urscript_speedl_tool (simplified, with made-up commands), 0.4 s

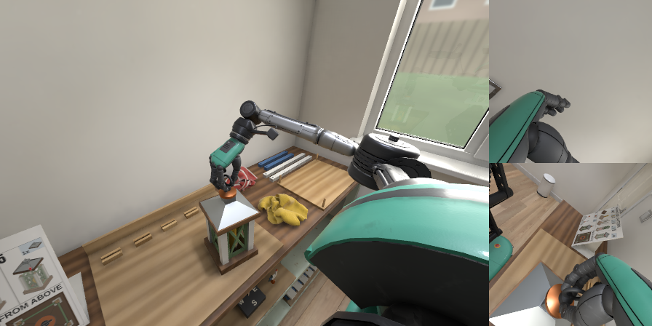R -49 349 471, 0 100 0, -77 0 -64, 13, tips 14 31 124, 24 59 125, 6 60 125, -10 40 63, -21 39 57. L -532 11 38, 55 -2 84, 83 9 -55, 96, tips 15 12 123, 21 -106 124, 4 -106 125, -13 -107 122, -28 -104 102. Base. Head -44 30. Camera 655, 0 50 87, 100 -1 0

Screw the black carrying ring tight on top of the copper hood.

right: speedl(in_tool([-0.002, -0.002, 0.003, 0.01, 0.01, 1.71]), a=5)
right: rq_move(255)
right: set_thumb([0.000, 0.000, 0.000])
right: set_index([0.000, -0.002, 0.001])
right: set_middle([0.000, -0.005, 0.000])
right: set_ring([0.000, 0.000, -0.009])
right: set_little([0.000, 0.000, -0.009])
left: speedl(in_tool([0.000, 0.000, 0.000, 0.00, 0.00, 0.00]), a=5)
left: rq_move(0)
left: set_thumb([0.000, 0.000, 0.000])
left: set_index([0.000, 0.000, 0.000])
left: set_middle([0.000, 0.000, 0.000])
left: set_ring([0.000, 0.000, 0.000])
left: set_little([0.000, 0.000, 0.000])
set_base([0.000, 0.000, 0.000])
set_head([0.00, 0.00])
